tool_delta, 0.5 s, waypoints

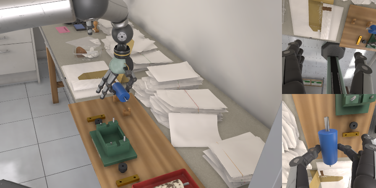R -43 586 964, 0 100 -1, -91 0 -42, 38, tips 0 -28 145, 23 84 143, 0 27 146, -23 85 142. L -218 406 1178, 0 100 0, 48 0 -88, 126, tips 0 76 145, 23 -74 147, 0 -74 147, -23 -74 147. Base. Camera 726, 3 53 85, 100 -6 0

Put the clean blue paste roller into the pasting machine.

R623567501500500501486t500515496i500494502m500477493r500500500 L500500500500500500500 B500500500
